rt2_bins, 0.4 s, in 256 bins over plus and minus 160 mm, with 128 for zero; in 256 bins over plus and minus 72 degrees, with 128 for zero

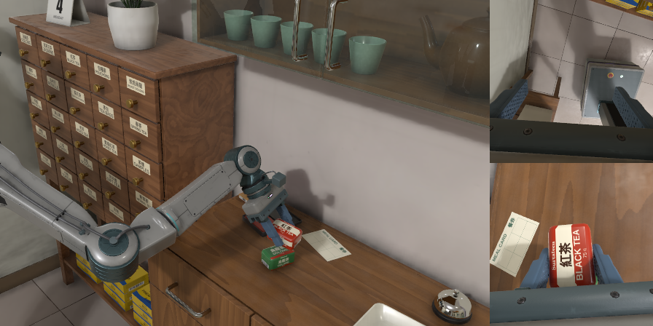R 518 -794 95, 13 -54 -83, -99 1 -16, 50. L 450 377 194, 0 0 -100, 0 -100 0, 110. Camera -386 -1288 797, 74 50 -45, 57 -82 3

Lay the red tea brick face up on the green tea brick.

0 130 137 121 118 140 141 143 128 128 128 128 128 128 0
